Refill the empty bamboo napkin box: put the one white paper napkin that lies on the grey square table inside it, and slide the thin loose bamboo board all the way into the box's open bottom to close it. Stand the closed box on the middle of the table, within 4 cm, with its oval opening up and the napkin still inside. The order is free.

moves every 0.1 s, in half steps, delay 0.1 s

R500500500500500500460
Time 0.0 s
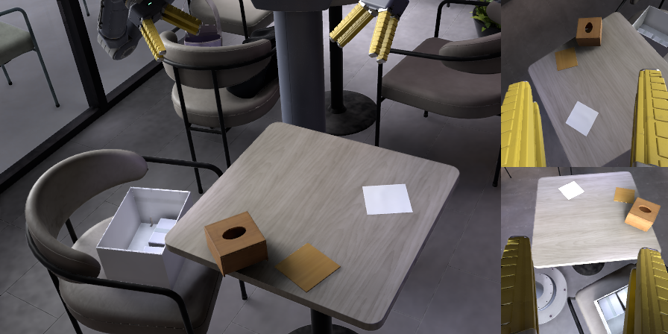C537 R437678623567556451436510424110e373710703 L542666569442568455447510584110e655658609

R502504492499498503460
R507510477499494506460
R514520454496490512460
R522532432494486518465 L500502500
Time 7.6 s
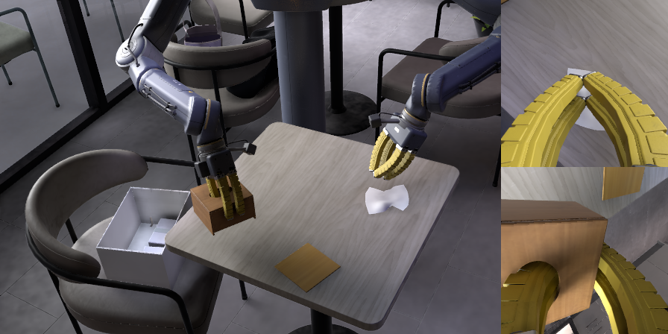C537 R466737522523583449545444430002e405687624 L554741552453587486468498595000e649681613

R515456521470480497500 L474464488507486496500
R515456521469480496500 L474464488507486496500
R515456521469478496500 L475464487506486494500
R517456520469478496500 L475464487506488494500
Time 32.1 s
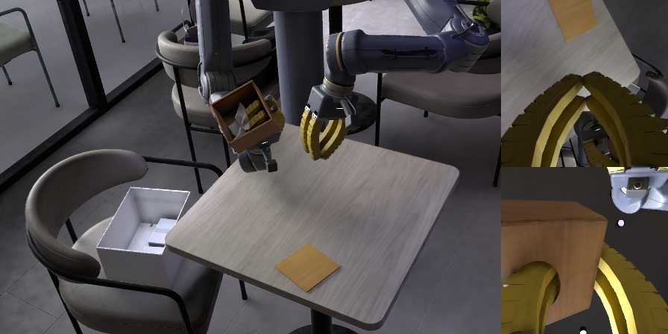C537 R490688556520411460591502541002e451737662 L514707523467593485417463458000e602676579

L475592445489484512500e477560519
L475590445488484515500
L475588445488484515500
L475590445489484512500
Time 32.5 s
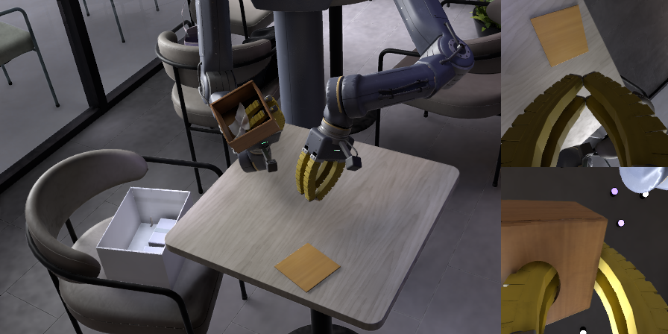C537 R490688556520411460591502541002e451737662 L509727511460588475427452452000e595689583

L475590445489484512500
L479588452490486511500
L484584463491488508500
L489576479493492504500
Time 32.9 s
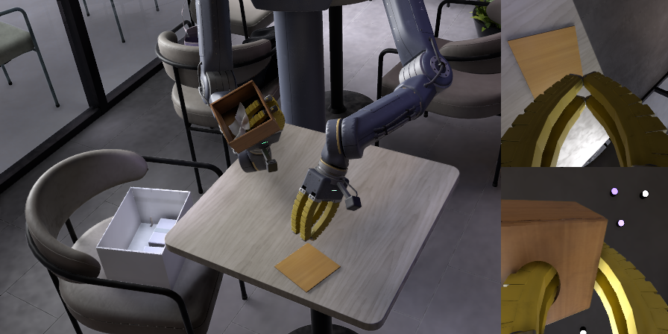C537 R490688556520411460591502541002e451737662 L504746501456583465435444448000e585699588

L494568490497496502500
L495550496
L497530499
L498512501
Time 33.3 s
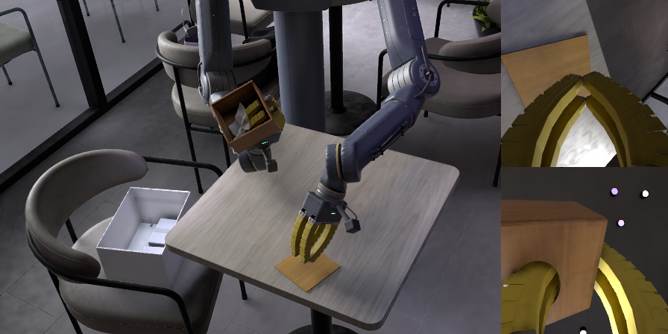C537 R490688556520411460591502541002e451737662 L504757500456582464437443447000e581703590

L500504500
hold
hold
L500510500
L499518503
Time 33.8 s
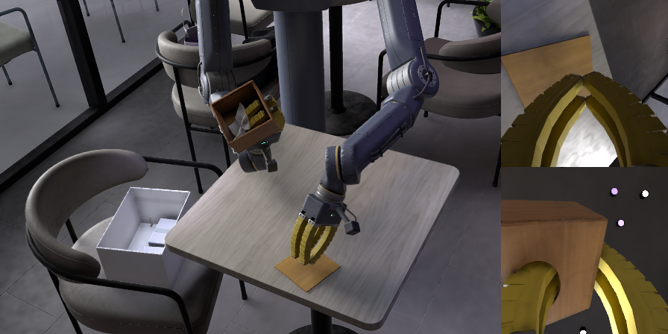C537 R490688556520411460591502541002e451737662 L504758499456582463437443447000e580704591

L499526503
L501526502
L502520503
L508510509
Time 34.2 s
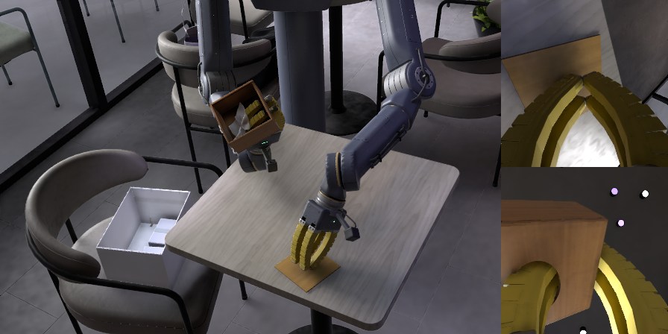C537 R490688556520411460591502541002e451737662 L504763500456582464437443447000e579706592

L527506528498498501500
L547504549
L559504560500498500500
L561504564502498499500
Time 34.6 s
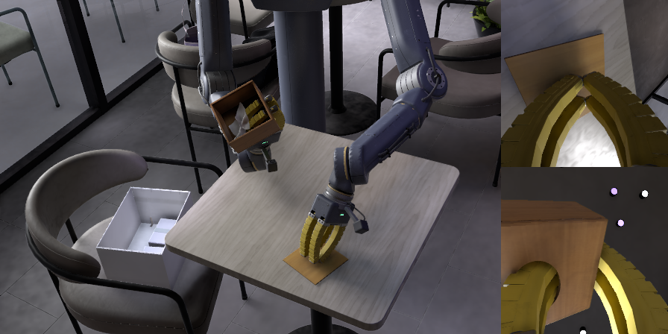C537 R490688556521411460591502541002e451736662 L512763509456582462438442447000e592710598

L563504567502496499500
L563504567
L563504567501498502500
L562504565501498502500
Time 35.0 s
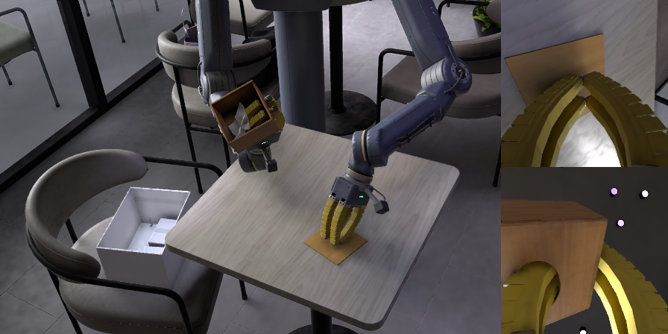C537 R490688556521411460591502541002e451736662 L526763523457582461439442446000e610713608

L563504567502498499500
L563504567502498499500
L563504567502498499500
L562504565
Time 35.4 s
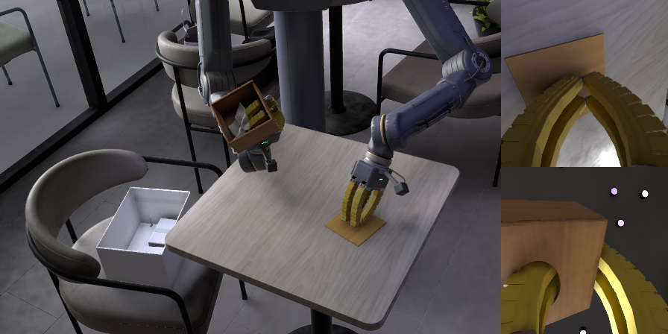C537 R490688556521411460591502541002e451736662 L539763536458582460440442444000e626713620

L561504568501498502500
L564504569501496502500
L563504567502496499500
L562504565
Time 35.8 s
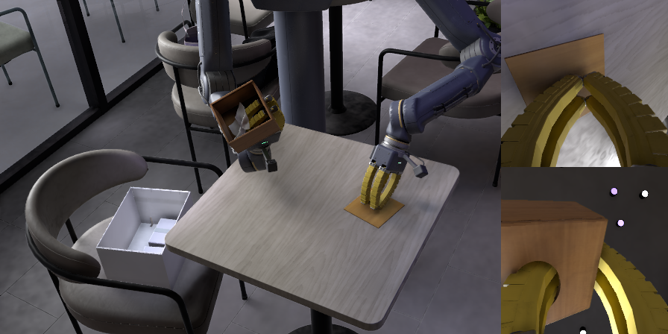C537 R490688556521411460591502541002e451736662 L553763550459582459442442443000e640710633

L563504567502498499500
L564504569
L563504567500496500500
L562504565
